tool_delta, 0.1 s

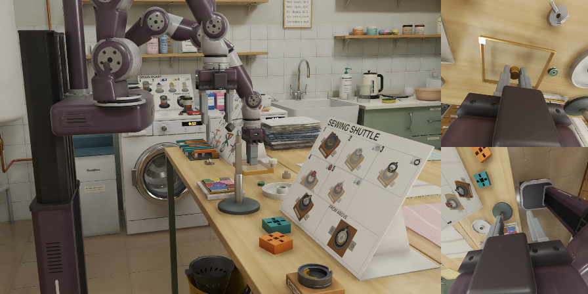R -13 174 1123, -1 100 -1, -97 -1 -25, 51. L 107 403 1579, 1 100 0, 26 0 -97, 21. Base. Camera 461, 0 22 98, 100 2 0

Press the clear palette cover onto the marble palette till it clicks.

R500501500500500500500 L479518468500499500480 B500500500
